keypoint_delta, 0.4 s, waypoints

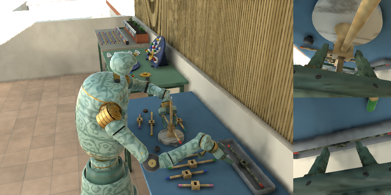R 419 993 1254, 73 67 16, -21 0 98, 60. L 127 969 1569, 15 77 -62, 97 1 24, 60. Base. Camera 1058, -1 44 90, 100 3 0

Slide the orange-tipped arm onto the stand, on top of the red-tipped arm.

R382492528489514501486515500 L487458554496501497495501500
